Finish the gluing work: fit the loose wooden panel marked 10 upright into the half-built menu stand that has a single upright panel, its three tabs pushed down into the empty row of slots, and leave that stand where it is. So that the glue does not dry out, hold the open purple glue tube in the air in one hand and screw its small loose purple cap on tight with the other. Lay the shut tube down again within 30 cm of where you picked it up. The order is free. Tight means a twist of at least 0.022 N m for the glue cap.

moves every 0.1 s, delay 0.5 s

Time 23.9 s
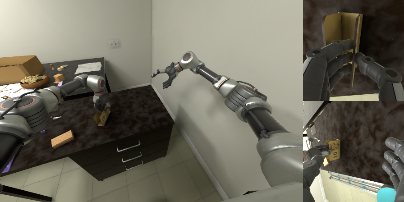C541 R515595417429568518571570512100t500440645i523558647m500558647r477558647e596570336 L414639388489599500599511498000t500509644i523494645m500494646r477494645e400564309

Lt500501500i500498500m500498500r500498500
Lt500501500i500498500m500498500r500498500
Lt500502500i500497500m500497500r500497500
Lt500507500i500494500m500493500r500493500
L500500500i500494500
Lt500504500
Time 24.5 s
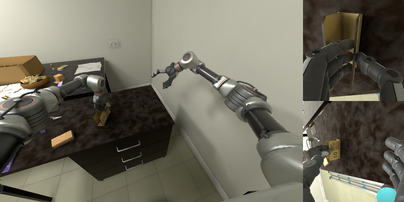C541 R514595417429568518571570512100t500440645i523558647m500558647r477558647e596570336 L414639388490599501599510498000t500511644i523493646m500493646r477493646e400564309

Li500497501r500497501
Lm500498501
hold
Lm500499500
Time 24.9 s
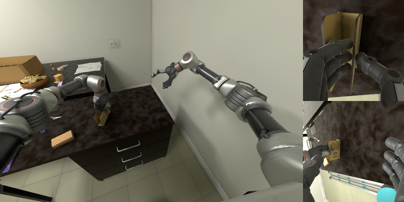C541 R515595417429568518571570512100t500440645i523558647m500558647r477558647e596570336 L414639388489599500599511498006t500513644i523490646m500490646r477490646e400564309

hold
hold
L500488500t500503500i500498500m500498500r500497500
L500474500
